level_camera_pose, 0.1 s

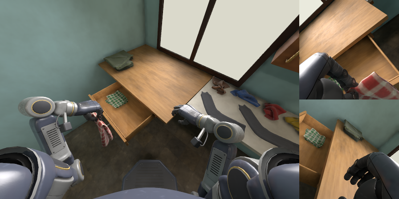R 149 485 254, -19 94 28, -54 -34 77, 31, tips 15 24 124, 21 70 125, 4 70 125, -13 70 121, -28 72 109. L -265 470 245, 0 100 0, -71 0 -70, 0, tips 15 -33 124, 24 -48 125, 7 -47 125, -10 -43 56, -22 -42 51. Base. Head 0 52. Camera 1408, 0 79 62, 100 0 0
R537621313481594528446466577031t500500500i500500500m500500500r500500500l500500500 L434618311500600500429500430000t500500500i500500500m500500500r500500500l500500500 B500500500 E500500

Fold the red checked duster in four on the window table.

R537621313481594528446466577032t500499500 Lt505461481i494517491m497518488l501500500
